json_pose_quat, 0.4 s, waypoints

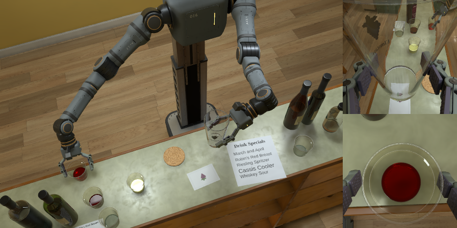R 513 -727 1114, 58 -4 -81, -5 -100 1, 106. L 683 -161 1393, 14 -92 -35, -99 -15 0, 70. Camera 1261 -418 2504, -54 10 -83, 30 95 -8
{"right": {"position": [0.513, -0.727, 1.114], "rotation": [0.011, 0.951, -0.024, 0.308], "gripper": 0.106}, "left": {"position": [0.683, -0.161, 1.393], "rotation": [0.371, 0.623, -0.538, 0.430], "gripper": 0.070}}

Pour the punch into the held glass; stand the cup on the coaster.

{"right": {"gripper": 0.075}, "left": {"position": [0.682, -0.161, 1.394], "gripper": 0.058}}
